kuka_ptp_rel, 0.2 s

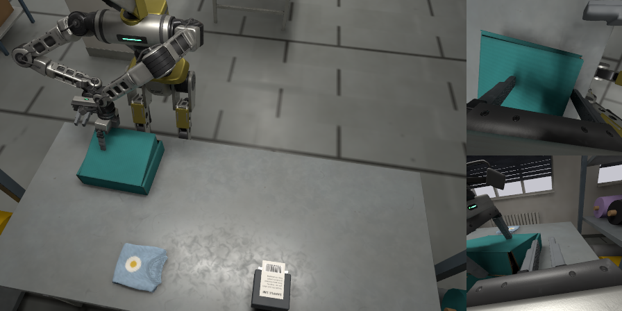R joints 39 65 -108 135 -68 -84 106, 358 -210 135, 100 8 -1, 8 -99 12, 20. L joints 112 -5 -125 98 94 -45 7, 397 -81 107, 21 -14 -97, -98 3 -22, 110. Torso joints 426. Base. Camera 1108 530 1207, -53 -7 -84, -13 99 0

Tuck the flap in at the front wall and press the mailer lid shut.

L: PTP_REL {A1 0.08, A2 -0.15, A3 -0.02, A4 0.46, A5 -0.38, A6 0.08, A7 0.75}
L: GRIP(109.6)
